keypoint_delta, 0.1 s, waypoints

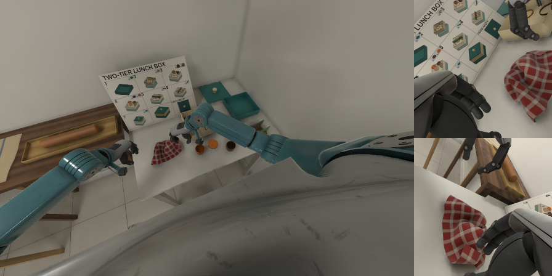R -119 579 325, 0 100 0, -99 0 17, 40, tips 15 19 124, 21 75 125, 4 74 125. L -318 552 232, 0 100 0, -3 0 -100, 32, tips 15 -24 124, 21 -70 126, 4 -70 125. Base. Head -23 59. Camera 1429, 0 86 51, 100 0 0

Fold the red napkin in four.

R491510500499500514498499485t500500500i500500500m500500500 L500500500501499506500499497t500500500i500500500m500500500 B500500500
